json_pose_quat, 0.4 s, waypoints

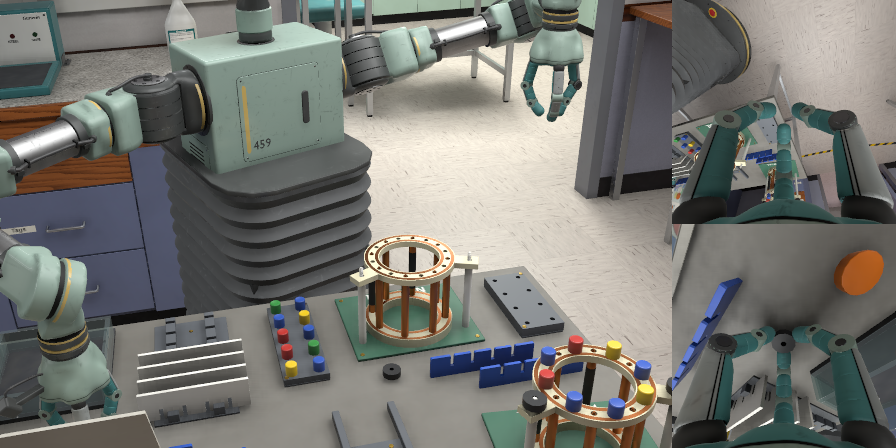R 421 -490 15, 0 0 -100, -99 17 0, 23, tips 0 -20 146, 17 10 146, -16 9 146. L 361 416 270, 0 0 -100, 14 99 0, 22, tips 0 19 147, 16 -10 146, -16 -9 147. Base. Camera 1258 -588 730, -76 46 -47, 53 85 -3
{"right": {"position": [0.421, -0.490, 0.015], "rotation": [0.000, 0.645, -0.764, 0.001], "gripper": 0.023, "thumb": [0.000, -0.020, 0.146], "index": [0.017, 0.010, 0.146], "middle": [-0.016, 0.009, 0.146]}, "left": {"position": [0.361, 0.416, 0.270], "rotation": [0.001, 0.069, 0.998, 0.000], "gripper": 0.022, "thumb": [0.000, 0.019, 0.147], "index": [0.016, -0.010, 0.146], "middle": [-0.016, -0.009, 0.147]}, "base": [0.000, 0.000, 0.000]}

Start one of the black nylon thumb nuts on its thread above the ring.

{"right": {"position": [0.425, -0.457, 0.070], "rotation": [0.000, 0.685, -0.729, 0.000], "gripper": 0.008, "thumb": [0.000, -0.014, 0.143], "index": [0.009, 0.005, 0.142], "middle": [-0.008, 0.005, 0.142]}, "left": {"rotation": [0.001, 0.069, 0.998, -0.001], "index": [0.017, -0.010, 0.146]}, "base": [-0.001, 0.000, 0.000]}
